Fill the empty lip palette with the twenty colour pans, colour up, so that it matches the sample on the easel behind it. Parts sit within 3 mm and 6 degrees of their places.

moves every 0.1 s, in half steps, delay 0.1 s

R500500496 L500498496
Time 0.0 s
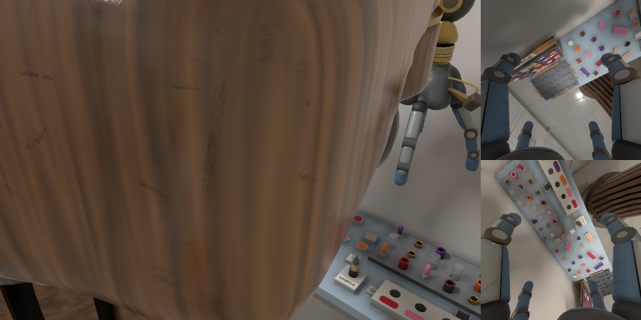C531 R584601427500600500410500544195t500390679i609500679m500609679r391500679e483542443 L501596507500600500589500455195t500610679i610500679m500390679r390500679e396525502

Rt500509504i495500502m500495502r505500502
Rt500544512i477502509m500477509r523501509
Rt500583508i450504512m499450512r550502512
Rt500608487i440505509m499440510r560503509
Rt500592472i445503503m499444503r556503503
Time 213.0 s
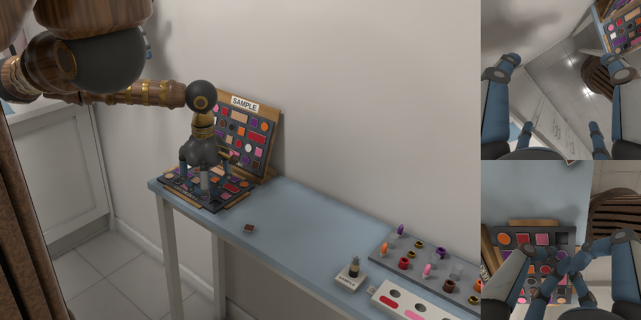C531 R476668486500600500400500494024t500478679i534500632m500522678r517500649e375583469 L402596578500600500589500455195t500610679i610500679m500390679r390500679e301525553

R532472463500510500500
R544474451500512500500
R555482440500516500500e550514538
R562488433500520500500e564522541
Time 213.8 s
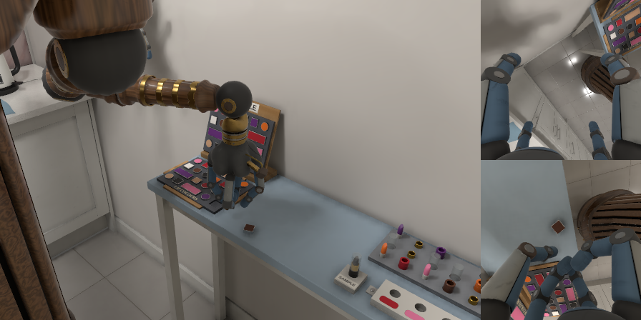C531 R499661463500600501402500518024t500478679i534500632m500522678r517500649e395587484 L403596578500600500589500455195t500610679i610500679m500390679r390500679e301526553

R535508460500512500500
R525510471498508500500
R514510481
R505508491
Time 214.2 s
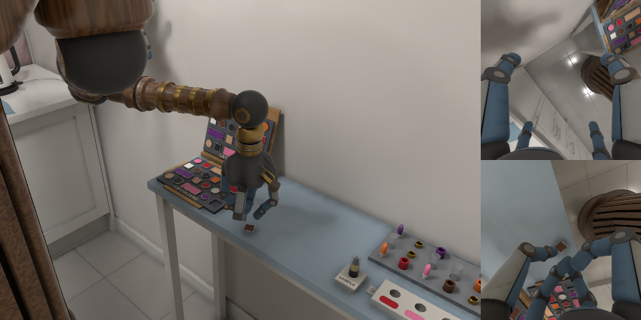C531 R506664455500600500403500526024t500478679i534500632m500522678r517500649e408591489 L403596578500600500589500455195t500610679i610500679m500390679r390500679e301526553

hold
R502500498
hold
hold
R500512496
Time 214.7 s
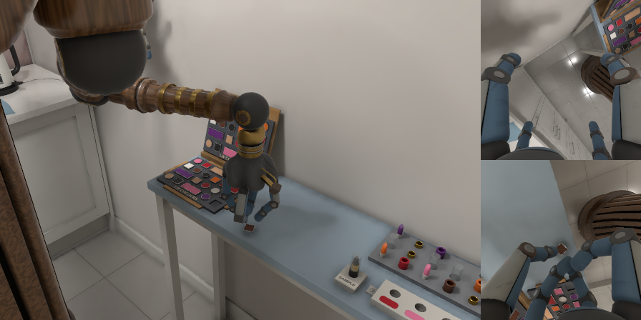C531 R506664455500600500403500526024t500478679i534500632m500522678r517500649e409592489 L402596578500600500589500455195t500610679i610500679m500390679r390500679e301526553

R500524496
R500528498e495514491
R500528498e495516489
R500522496
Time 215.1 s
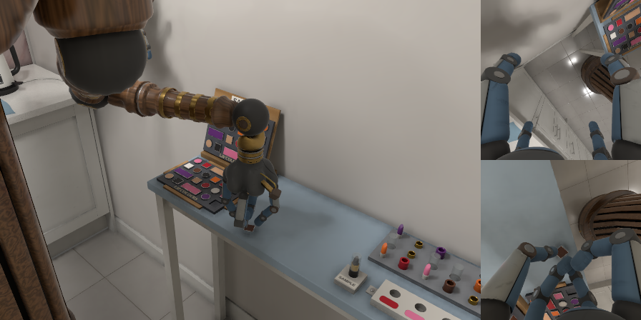C531 R506669455500600500403500526024t500478679i534500632m500522678r517500649e408594488 L403596578500600500589500455195t500610679i610500679m500390679r390500679e301526553

R500514498
hold
hold
hold
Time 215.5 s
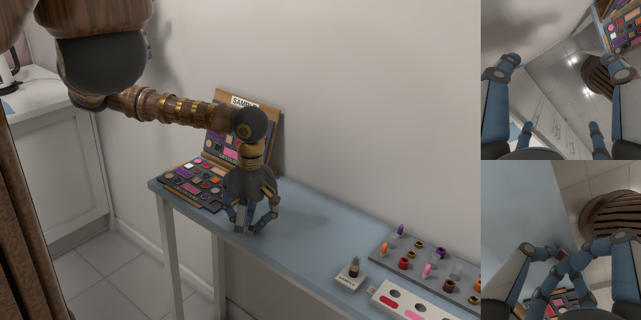C531 R506672455500600500403500526024t500478679i534500632m500522678r517500649e408595487 L403596578500600500589500455195t500610679i610500679m500390679r390500679e301526553

Rt500506499m500495498
hold
Rt500506499m500495498
Rt500506499m500495498
Rt500506499m500495499
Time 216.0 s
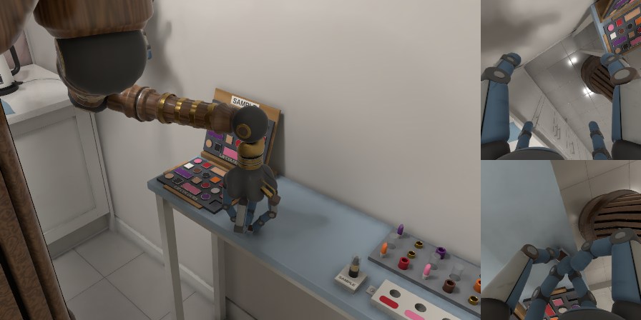C531 R506672455500600500403500526014t500484678i534500632m500517677r517500649e408595487 L403596578500600500589500455195t500610679i610500679m500390679r390500679e301526553

Rt500506499
Rt500506499m501496499
Rm501494497
Rt500507498
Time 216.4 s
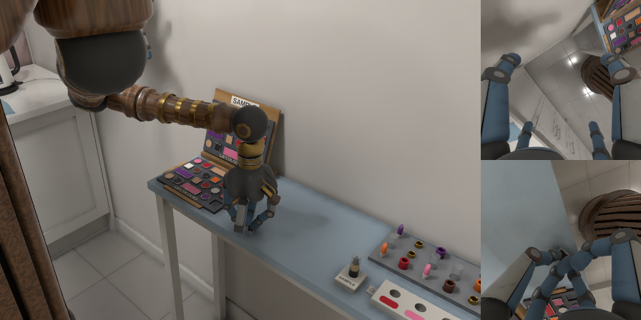C531 R506672455500600500403500526008t500489678i534500632m500516678r517500649e408595487 L402596578500600500589500455195t500610679i610500679m500390679r390500679e301526553

Rt500508497
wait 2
R500500498
R500496498
R500492498
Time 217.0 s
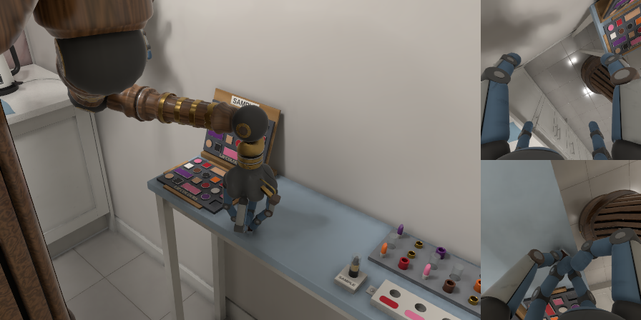C531 R506672455500600500403500526007t500491679i534500632m500518678r517500649e408595487 L403596578500600500589500455195t500610679i610500679m500390679r390500679e301526553

R502488500
R503484508500504500500
R502480518500506500500
R500480532500508500500
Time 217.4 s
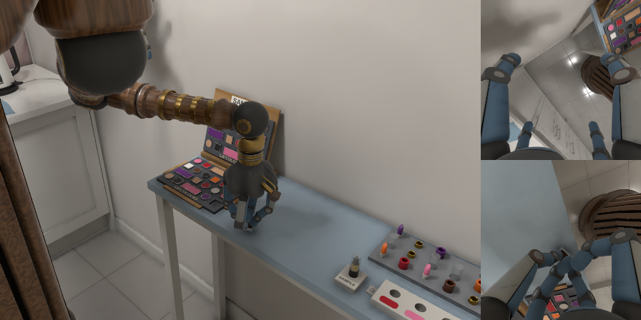C531 R506669456500600500404500527007t500491679i534500632m500518678r517500649e408593488 L403596578500600500589500455195t500610679i610500679m500390679r390500679e301526553

R497482544500512500500
R488486553502518500500e475464505
R473490557502524500500
R454496551500528500500
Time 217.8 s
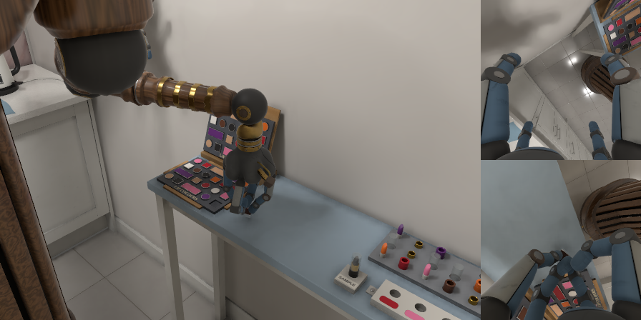C531 R505665466500600500407500536007t500491679i534500632m500518678r517500649e405586490 L403596578500600500589500455195t500610679i610500679m500390679r390500679e301526553

R441498544500528500500
R438500531500526500500
R441502521500524500500e444464476
R452506515502518500500
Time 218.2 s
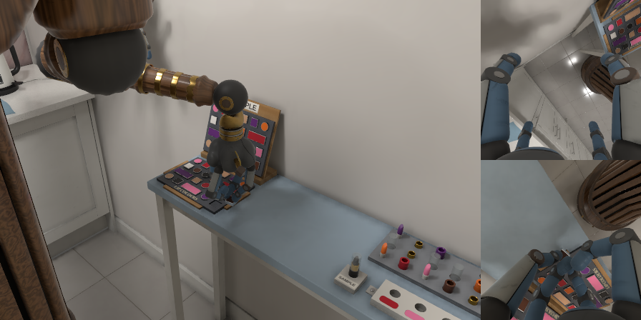C531 R493665476500600500417500555007t500491679i534500632m500518678r517500649e392574487 L402596578500600500589500455195t500610679i610500679m500390679r390500679e301525553

R466508512502514500500
R477508507500510502500
R485506504500506502500
R494506501
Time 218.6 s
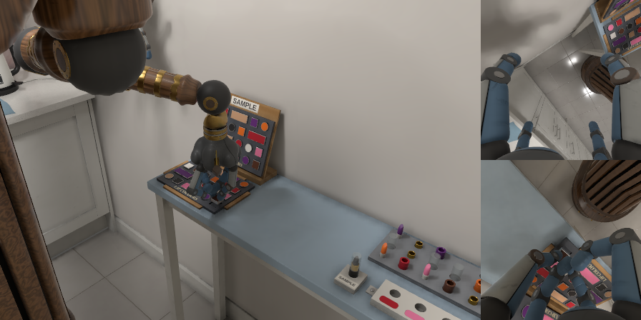C531 R484666479500600500424500565007t500491679i534500632m500518678r517500649e384570483 L403596578500600500589500455195t500610679i610500679m500390679r390500679e301526553

R498504500
hold
R500500498
hold
hold
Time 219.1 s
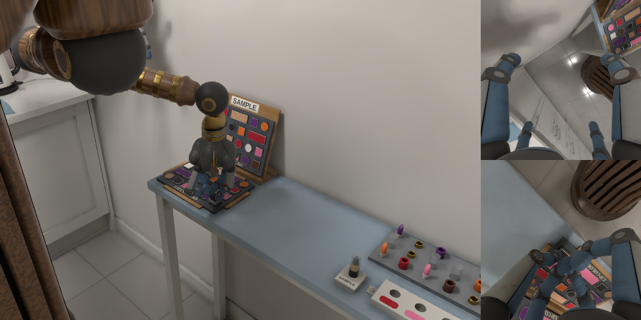C531 R483667480500600500424500565007t500491679i534500632m500518678r517500649e383569483 L402596578500600500589500455195t500610679i610500679m500390679r390500679e301526553

R500502498
R500506498
R500510498
R500512498
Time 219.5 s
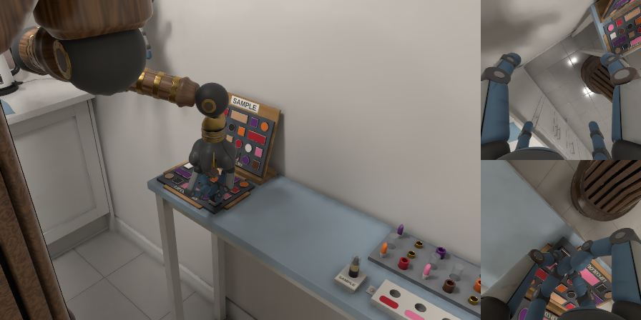C531 R483669480500600500424500565007t500491679i534500632m500518678r517500649e383570483 L402596578500600500589500455195t500610679i610500679m500390679r390500679e301526553

R500510498
R502508496
hold
hold
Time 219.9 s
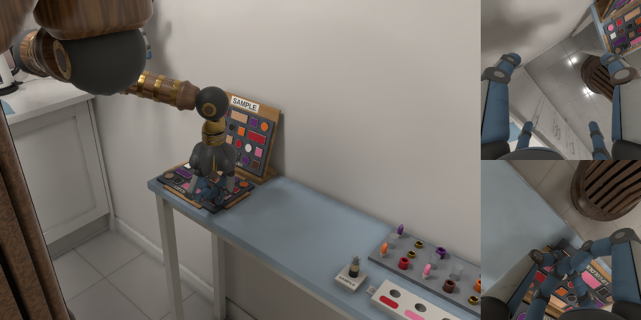C531 R483671480500600500424500565007t500491678i534500632m501518679r517500649e384571483 L402596578500600500589500455195t500610679i610500679m500390679r390500679e301526553

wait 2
Rt500496500m500503500
hold
R500500498t500495500
Rt500495501m500503500
Rt500495501m500501500
